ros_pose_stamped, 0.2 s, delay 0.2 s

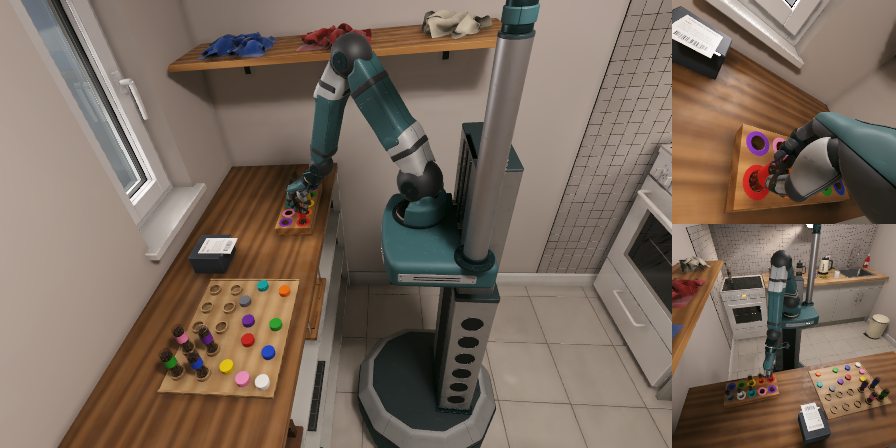R 458 -208 103, 3 0 -100, 86 -50 2, 20, tips 15 29 124, 21 64 125, 4 65 125. Base. Camera 118 817 870, 16 -76 -62, -99 -13 -10
pose: {position: {x: 0.4580, y: -0.2079, z: 0.1032}, orientation: {x: 0.867, y: 0.498, z: 0.010, w: 0.008}}
gripper: {position: 0.0203}
thumb: {thumb_x: 0.0149, thumb_y: 0.0294, thumb_z: 0.1243}
index: {index_x: 0.0209, index_y: 0.0643, index_z: 0.1254}
middle: {middle_x: 0.0039, middle_y: 0.0650, middle_z: 0.1245}
base: {forward: 0.0000, left: 0.0000, turn_left: 0.000}

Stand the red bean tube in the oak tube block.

pose: {position: {x: 0.4581, y: -0.2080, z: 0.1034}, orientation: {x: 0.867, y: 0.498, z: 0.010, w: 0.008}}
gripper: {position: 0.0198}
thumb: {thumb_x: 0.0145, thumb_y: 0.0281, thumb_z: 0.1245}
index: {index_x: 0.0210, index_y: 0.0654, index_z: 0.1255}
middle: {middle_x: 0.0039, middle_y: 0.0658, middle_z: 0.1245}
